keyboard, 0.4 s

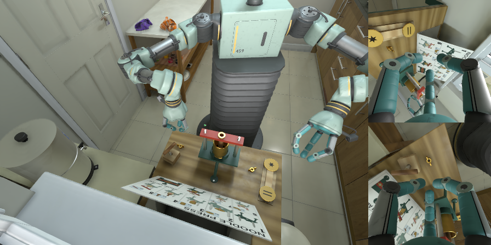R -76 607 468, 1 100 0, 97 -1 25, 16, tips 0 -17 144, 13 8 143, -14 8 143. L 347 554 292, -54 64 -55, 35 -42 -83, 31, tips 0 24 147, 21 -12 147, -21 -11 146. Base. Camera 774, -7 77 63, 100 8 0

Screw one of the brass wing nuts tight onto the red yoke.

R> a3 f83 w3 e2 z15
